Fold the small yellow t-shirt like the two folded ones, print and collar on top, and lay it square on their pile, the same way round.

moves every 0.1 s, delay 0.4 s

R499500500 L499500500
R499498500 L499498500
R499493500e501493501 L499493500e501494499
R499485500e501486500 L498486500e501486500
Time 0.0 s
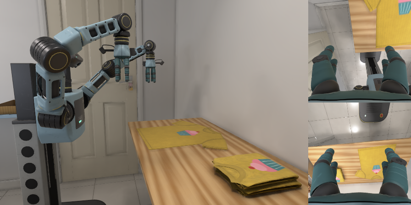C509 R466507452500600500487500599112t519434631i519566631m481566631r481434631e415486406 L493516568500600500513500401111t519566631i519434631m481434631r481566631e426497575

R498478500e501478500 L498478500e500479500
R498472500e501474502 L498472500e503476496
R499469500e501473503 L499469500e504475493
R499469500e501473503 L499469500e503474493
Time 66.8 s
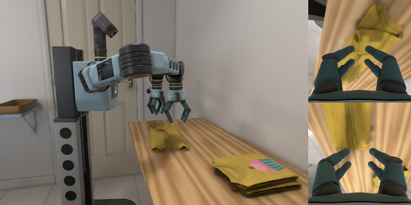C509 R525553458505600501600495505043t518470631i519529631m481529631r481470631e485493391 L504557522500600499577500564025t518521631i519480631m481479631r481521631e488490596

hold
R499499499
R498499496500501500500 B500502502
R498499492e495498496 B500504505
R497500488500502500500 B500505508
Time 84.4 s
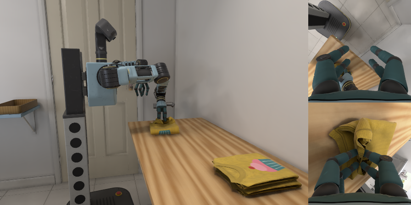C509 R512579545503579439504439421002t518490628i519508629m481508629r481491628e507503509 L477543603500600500553500585047t518532631i519468631m481468631r481531631e420493653

R499498503519500501500
R499498506518500501500
R499498509517500502500
R499499511515500501500e503499483
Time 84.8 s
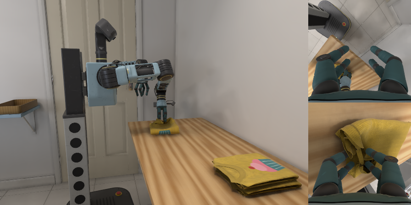C509 R512579546502591459505459409028t518478631i519522631m481522631r481478631e512499498 L477543603500600500553500585047t518532631i519468631m481468631r481531631e420493653

R499499513513500501500e502501490
R499500514511500501500e501501495
R498500514509500501500
R498500514507500501500t500499500i500501500m500501500r500499500
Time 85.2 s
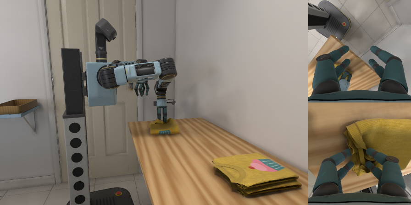C509 R512579549501599483505483402029t518477631i519523631m481523631r481477631e515498486 L477543603500600500553500585047t518532631i519468631m481468631r481531631e419493653

R498496513505500500500
R499492512504500500500t500497500i500503500m500503500r500498500
R499484510r500498500
R499475508t500497500i500504500m500504500r500496500
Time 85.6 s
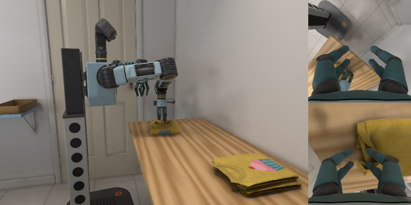C509 R511579554500600494505494400029t518477631i519523631m481523631r481477631e515498485 L477543603500600500553500585047t518532631i519468631m481468631r481531631e419493653

R499466502r500497500
R499460495t500497500i500503500m500503500r500497500
R500457488
R500460484
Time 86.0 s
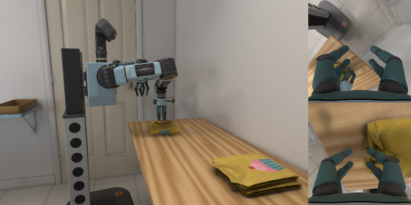C509 R511576559500600500505500400034t518474631i519525631m481525631r481475631e514497487 L477543603500600500553500585047t518532631i519468631m481468631r481531631e420493653

R500473486
hold
hold
hold
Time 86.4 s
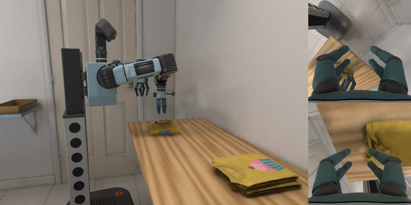C509 R511564559500600500505500400040t518472631i519528631m481528631r481472631e514492484 L477543603500600500553500585047t518532631i519468631m481468631r481531631e419493653

R507501499 L503503487500495500500t500499500i500502500m500501500r500498500
R514502498 L507507474500490500500i500501500r500499500e524491493
R520503497 L510510464500486500500t500495499i500507499m500507499r500493499e533487489
R522503496 L511510462500485500500t500499500i500501500m500501500r500499500
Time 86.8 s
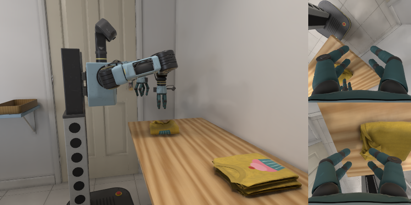C509 R511557555500600500505500400041t518471631i519528631m481528631r481472631e513489480 L477543603500600500553500585047t518532631i519468631m481468631r481531631e420493653

R521503496 L511510462500485500500t500495499i500508498m500508499r500492498
R520503497 L510510463500485500500t500499500i500501500m500501500r500499500
R519503497 L510511463499485499500i500499500m500499500r500501500
R518502497 L510511463499486499500
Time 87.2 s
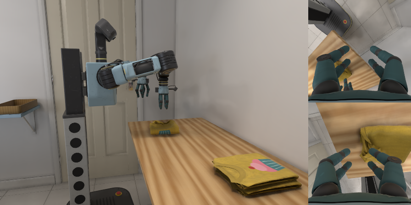C509 R516558555500600500505500400041t518471631i519528631m481528631r481472631e514490480 L480546595500600500543500590042t518529631i519471631m481471631r481528631e429489650

R513502497 L511512464499487499500
R508503498 L512513465500489500500
R504503498 L513514465500489500500
R503503498 L513515466500490499500
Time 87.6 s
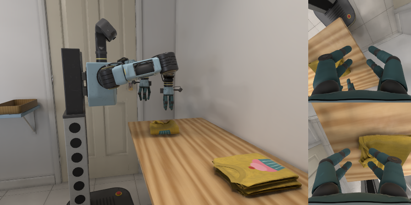C509 R524559554499600500505500400041t518471631i519528631m481528631r481472631e514492479 L484550582500600500526500597038t518528631i519473631m481473630r481527631e442487643

R503503498 L513515465499490499500
R503503498 L513515466499490499500e526501472
R502503498 L513515466499489499500
R502502498 L513514468499490499500
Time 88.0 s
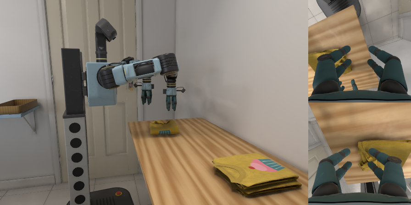C509 R527560554500600500505500400041t518471631i519528631m481528631r481472631e514493479 L488554570499600501512499599040t518528631i519472631m481471631r481528631e454487634

L509510477499493499500
R500500499
R499500500
hold
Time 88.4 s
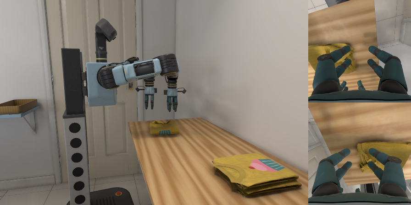C509 R528561553500600500505500400041t518471631i519528631m481528631r481472631e515493479 L493560558499600500499500600040t518528631i519472631m481471631r481528631e463487624

L499499500500500500500
hold
hold
hold
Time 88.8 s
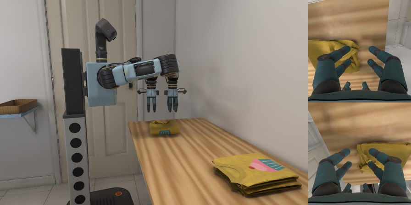C509 R529562553500600500505500400041t518471631i519528631m481528631r481472631e515493479 L495562554500600500495500600040t518528631i519472631m481471631r481528631e465488621

hold
R511499500 L504501491500502500500t500498500i500504500m500503500r500496500
R523499501 L510503480500504500500t500491498i500514497m500513497r500486497
R533500501 L517506470500505500500t500496500i500504500m500504500r500496500
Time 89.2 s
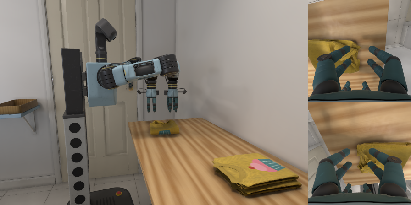C509 R529562553500600500505500400041t518471631i519528631m481528631r481472631e515494479 L495562554500600500495500600040t518528631i519472631m481471631r481528631e465488621

R535500501 L523509464500506499500t500496501i500504501m500503501r500496501
R535500501 L526512461500506499500t500500501i500501501m500500501r500499501
R532499502 L528515460500506499500t500493498i500511497m500511497r500489497
R522499501 L527517461499506499500t500496500i500503500m500503500r500497500
L526519464499505499500t500496501i500503501m500503501r500496501
